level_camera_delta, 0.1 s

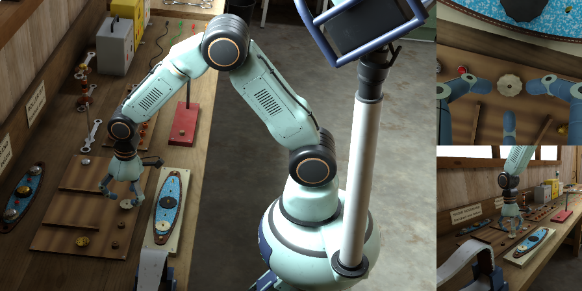R -172 1051 1179, 1 100 0, -34 0 -94, 50, tips 0 -33 134, 28 16 134, -29 17 134. Base. Camera 1090, 5 59 81, 100 -8 0

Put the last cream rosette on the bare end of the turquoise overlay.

R500507500500499500501t500500500i500500500m500500500 B500500500
